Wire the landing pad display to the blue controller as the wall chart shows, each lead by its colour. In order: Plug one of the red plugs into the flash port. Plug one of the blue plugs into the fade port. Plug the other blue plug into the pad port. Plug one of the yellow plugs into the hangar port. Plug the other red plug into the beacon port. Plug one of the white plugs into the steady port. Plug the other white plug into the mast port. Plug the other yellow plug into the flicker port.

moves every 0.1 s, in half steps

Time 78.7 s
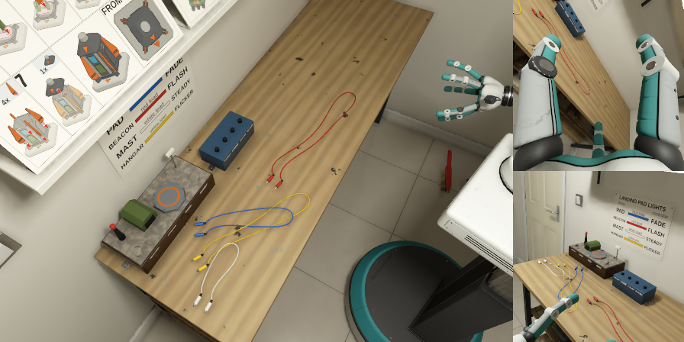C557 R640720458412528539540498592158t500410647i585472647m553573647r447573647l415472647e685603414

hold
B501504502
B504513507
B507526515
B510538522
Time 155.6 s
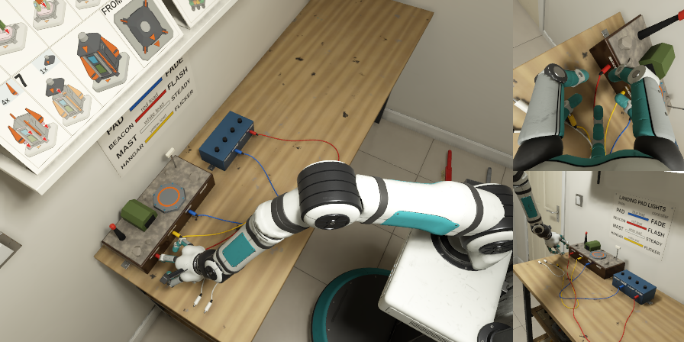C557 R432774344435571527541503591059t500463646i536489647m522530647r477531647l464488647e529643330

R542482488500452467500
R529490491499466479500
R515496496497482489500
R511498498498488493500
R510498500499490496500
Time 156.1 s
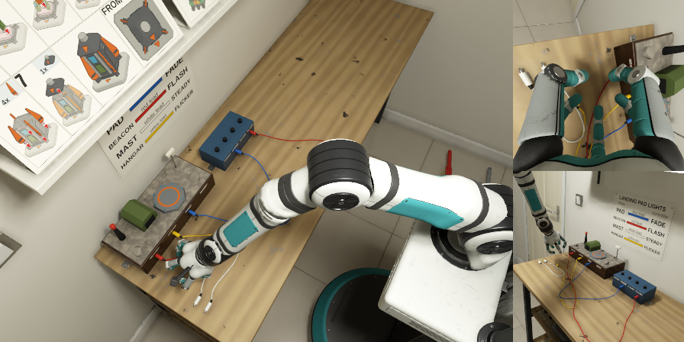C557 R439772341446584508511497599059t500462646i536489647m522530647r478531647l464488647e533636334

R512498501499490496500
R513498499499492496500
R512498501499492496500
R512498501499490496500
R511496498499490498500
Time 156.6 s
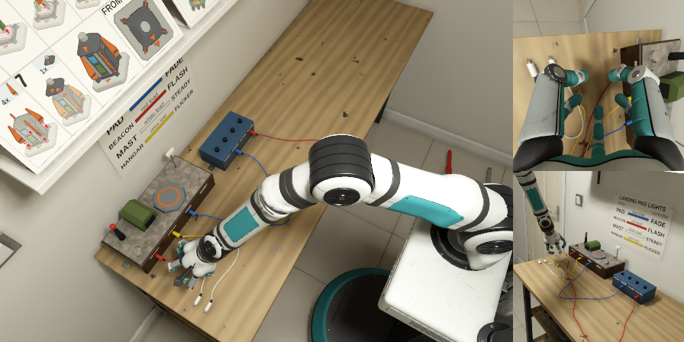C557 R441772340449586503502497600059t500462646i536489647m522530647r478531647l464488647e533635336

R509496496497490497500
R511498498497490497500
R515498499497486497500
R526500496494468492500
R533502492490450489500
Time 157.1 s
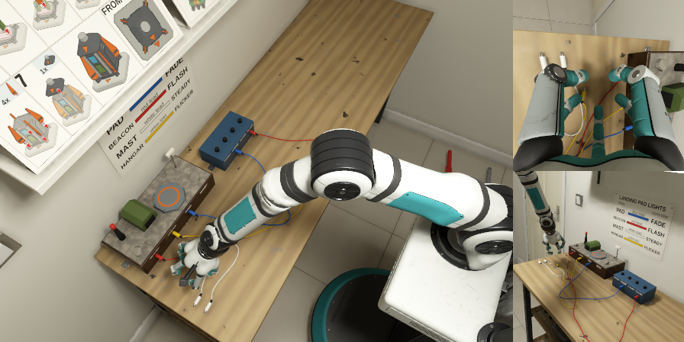C557 R443772339453588495489500599059t500462646i536489647m522530647r478531647l464488647e534634339

R536508488486442490500
R533512490483442496500
R527516492482446500500
R522520493481454503500
R514522493485464504500
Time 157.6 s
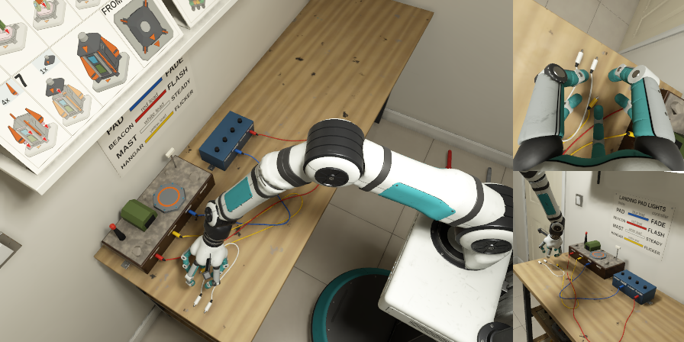C557 R451775335468587463442513581059t500462646i536489647m522530647r478531647l464488647e532640348

R507518496488476505500
R504510499493488502500
R504502501
hold
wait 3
R503496503
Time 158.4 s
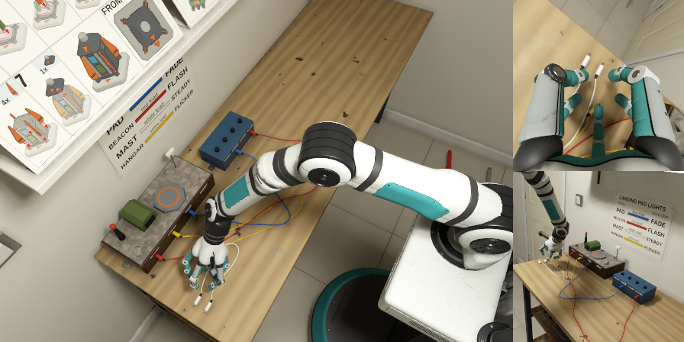C557 R453778334472583452431517570059t500462646i536489647m522530647r478531647l464488647e531645350

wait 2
R504498501
hold
Ri499500500m499499500l501500500
R499504494t500503500i496501500m497496500r502497500l504501500
R492512482t500507500i493502500m495493500r504494500l507502500
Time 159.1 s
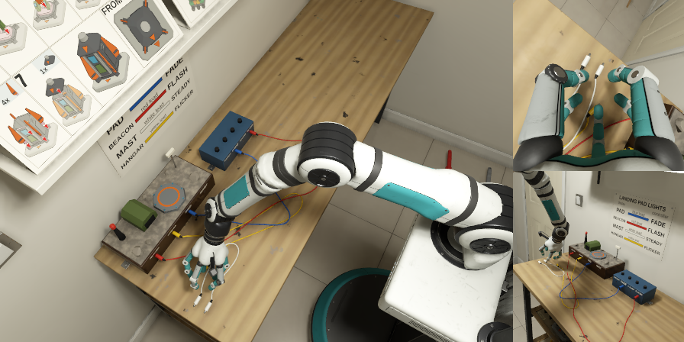C557 R452779333472583452431517570055t500464646i534489647m520528647r479529647l466489647e530645350

R488518474500498500500t500510500i490503500m494492500r506492500l510503500
R488520474t500510500i495502500m497495500r507491500l507502500
R489522477500498502500t500505500i494502500m497495500r503495500l506502500
R491522479t500501500i498501499m499498499r501499499l502501499
R490524481t500503498i492502497m495494497r503495497l507502497
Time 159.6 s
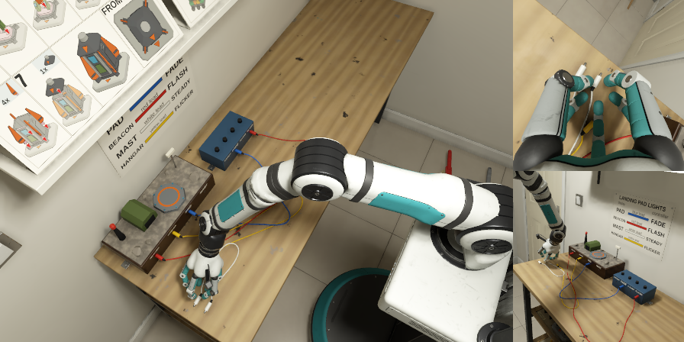C557 R448786327473583451430517569036t500474646i525492646m515521647r485521646l475492646e527652347

R492526482500500502500t500502500i498501500m499498500r501498500l502501500
R496526485t500501499i498501499m498498499r501498499l502501499
R497522489t500503500i497501499m498497499r502497499l504501499
R498516493t500500501i500500501m500501501r500501501l500500501
R501512496t500501500i498500500m499498500r501499500l502500500
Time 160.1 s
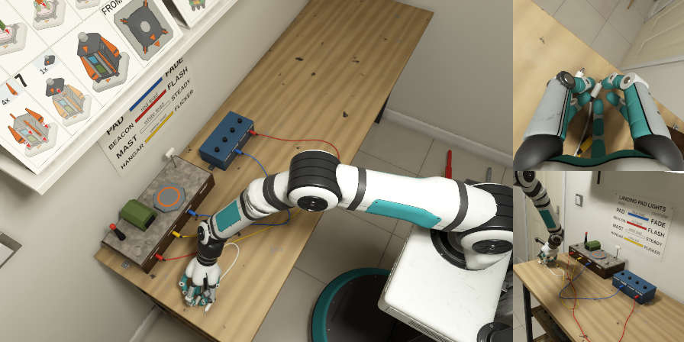C557 R446792323472583451429517569029t500477646i522493646m513518646r487518646l479493646e525659345

R502506499t500499500i502499501m502502501r499502501l498499501
R502502499500498500500
Rt500499501
hold
Rl499500501
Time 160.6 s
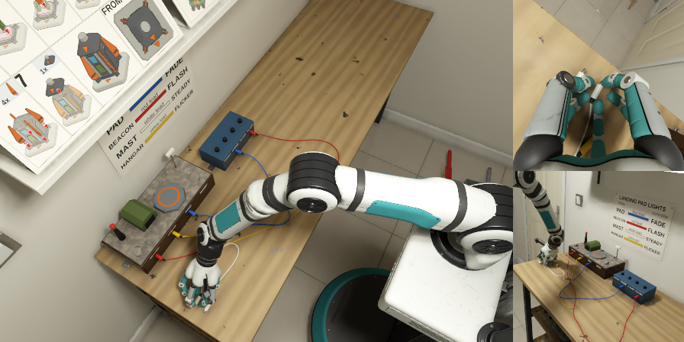C557 R446793323473583451429517568032t500476647i523492646m514519646r486519646l478493646e525660345

Rr499501501
Rl498500501
hold
Rt500503500i498501500m498498500r501499500l502501500
R503502503t500507500i495502500m496495500r503496500l506502500
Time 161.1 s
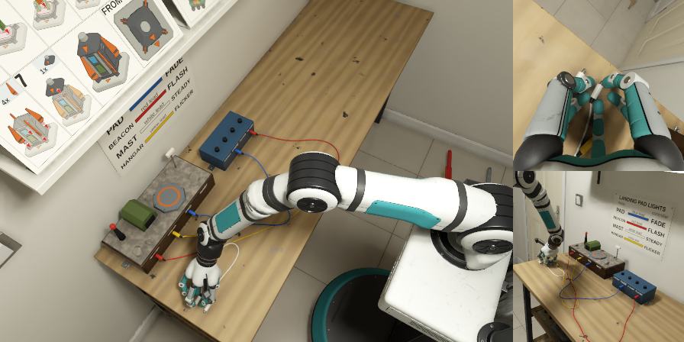C557 R446793323473583451429517568030t500477647i522493646m514518647r487519646l479493647e525660345

R505504505t500510500i492503500m494493500r505493500l509503500
R505506505t500506500i490503500m494491500r506491501
R505506503t500506500i495501500m497496500r502496501l502501500
R503504503t500504500i495502500m497496500r497502500l498500500
R503506503t500504498i496501498m497496497r500496498l503503498
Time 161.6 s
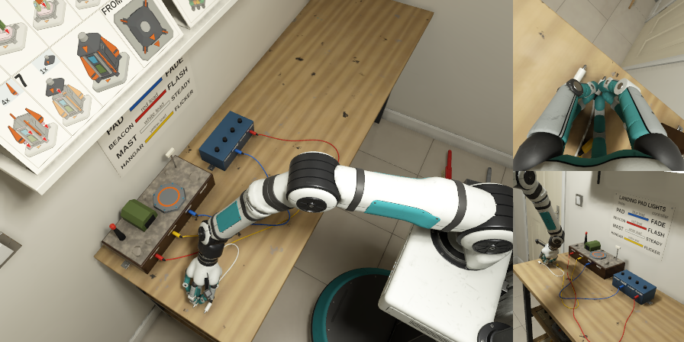C557 R447794324473583451429517568011t500487647i513495647m508511647r494512646l487494646e525661345

R505506503t500505497i494502496m495494496r502493497l507504497
R505506503l506505498
R505506503
Ri495502498r501494498
Ri495502498
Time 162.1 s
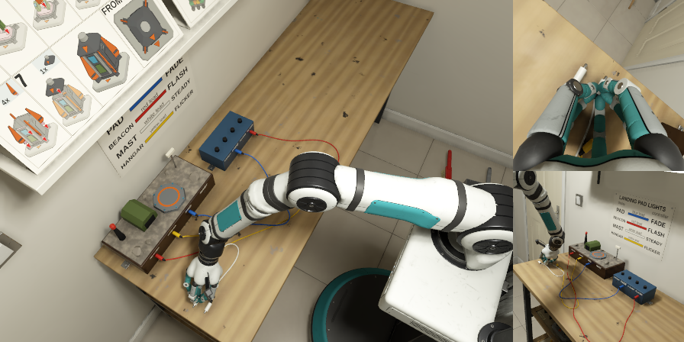C557 R447795324473583451429517568007t500488646i512496645m507508646r495511645l490494646e525661346

R503508503
hold
R506506501
R506498501
R506490501
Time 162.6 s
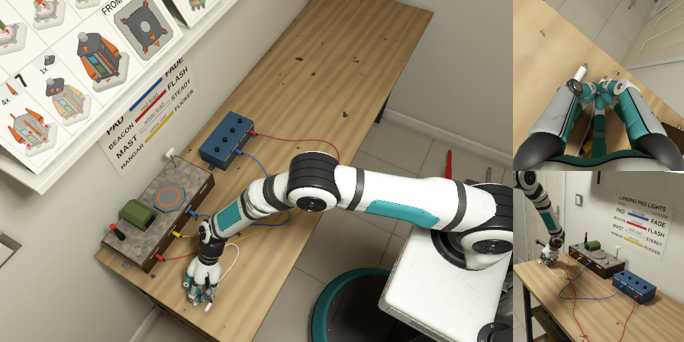C557 R447795325473583451429517568007t500488646i511496646m507508646r495511646l489494646e525661346

R504480501
R502470500l505504497
R504464499
R502464500
R502468500
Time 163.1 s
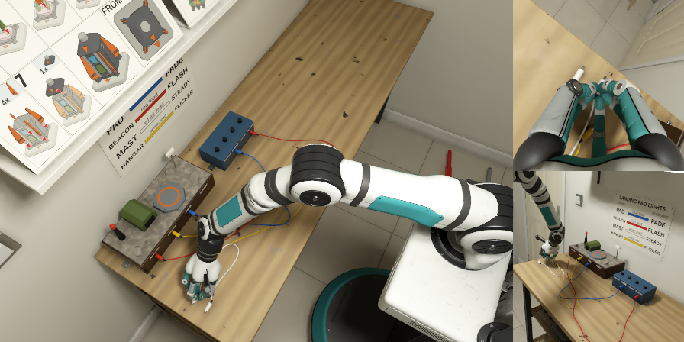C557 R447788325473583451429517568007t500488646i511496645m507508646r494512646l489494646e526655346

R504476501
R504486501
hold
hold
R504474507498508500500
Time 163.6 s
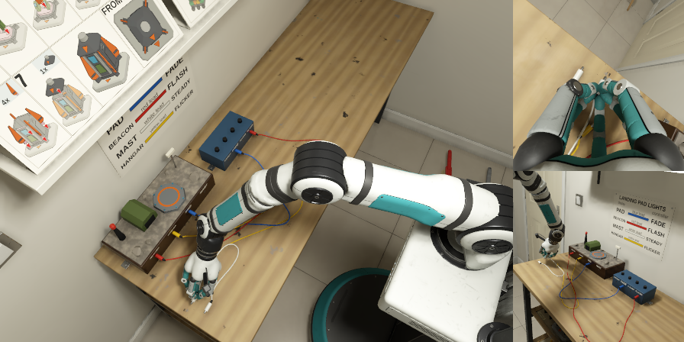C557 R447784325473583451429517569007t500488646i511496645m507508646r494512646l489494646e527652346

R509452521496518499500
R519436548496530499500
R529436575496538499500
R534444595496542499500
R537458602495540497500
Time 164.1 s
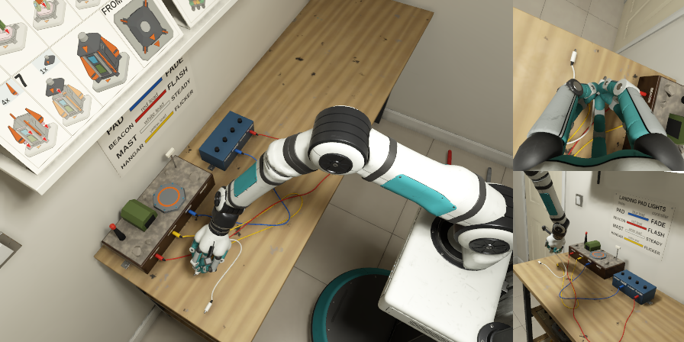C557 R453769343459581459455521587007t500488646i511496645m507508646r494512646l489494646e535636352

R538470604495538497500
R538478606496538499500
R537482608496538499500
R535486607497538497500
R535492607497538497500
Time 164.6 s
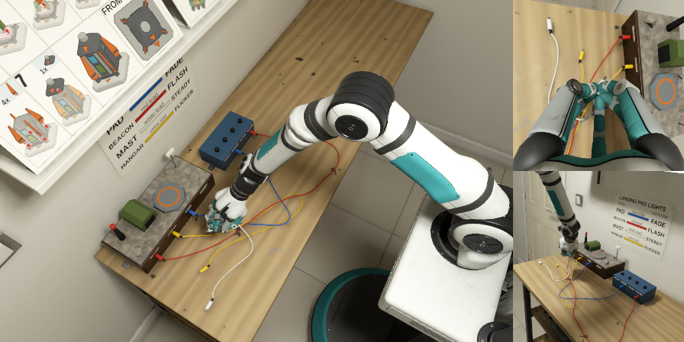C557 R461764369449581471485525596007t500488646i511496645m507508646r494512646l489494646e544628364

R535496607497536497500
R535498609496536499500
R535502609496538499500
R533508609497538497500
R531512608497536497500
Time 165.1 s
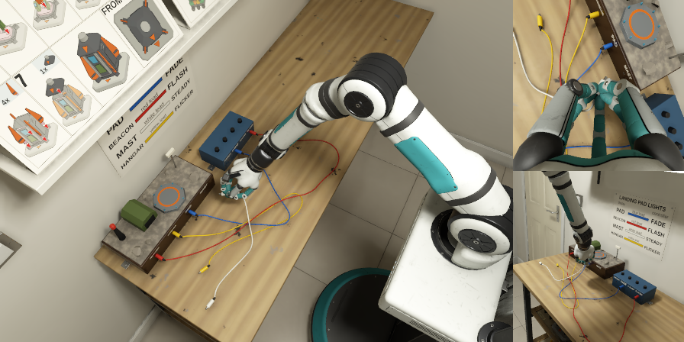C557 R470765399443581486519529594007t500488646i511496645m507508646r494512646l489494646e551629376

R529518608496536499500
R527524608496538499500
R523532607497540497500
R521540600497540497500
R512548585498538500500
